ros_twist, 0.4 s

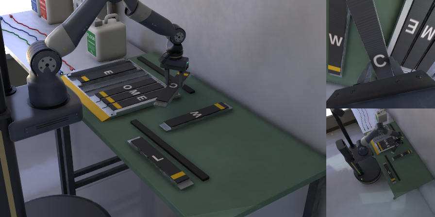R 582 -108 91, 0 -1 -100, -56 83 -1, 49. Base. Camera -513 -1577 1026, 50 71 -50, 82 -57 2

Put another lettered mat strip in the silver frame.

twist: {linear: {x: -0.040, y: 0.126, z: 0.000}, angular: {x: -0.01, y: 0.01, z: 1.31}}
gripper: {position: 0.039}
cmd_vel: {linear: {x: 0.000, y: 0.000}, angular: {z: 0.000}}
